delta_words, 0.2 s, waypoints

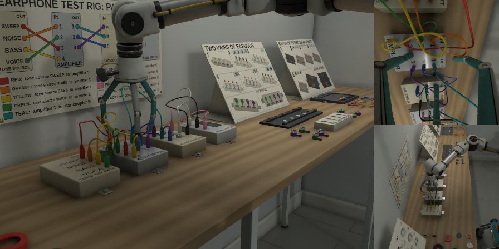R -142 260 927, -4 99 15, -30 -15 94, 114, tips 0 -76 198, 49 28 199, -51 29 200. Base. Camera 318, 0 25 97, 100 0 0

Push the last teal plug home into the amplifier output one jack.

R up 6 near 2 tipnear 8 tipright 2 close 4t500509501i501501500m501500500
